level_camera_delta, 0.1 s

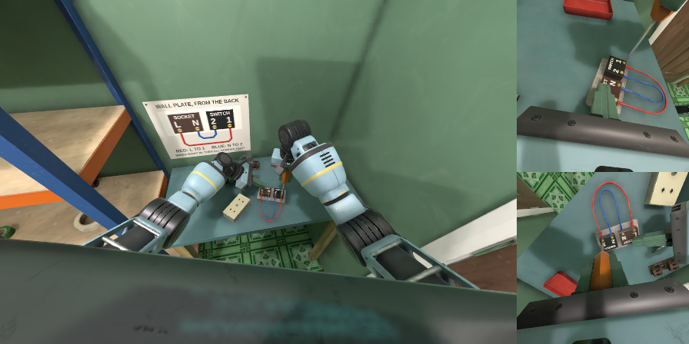R 102 493 428, 0 100 7, -96 -2 27, 23. L 19 598 476, 79 61 -4, -4 0 -100, 0. Base. Head 6 47. Camera 1443, 0 73 68, 100 0 0

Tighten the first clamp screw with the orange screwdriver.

R500501500500500500477 L502507500500500500500 B500500500
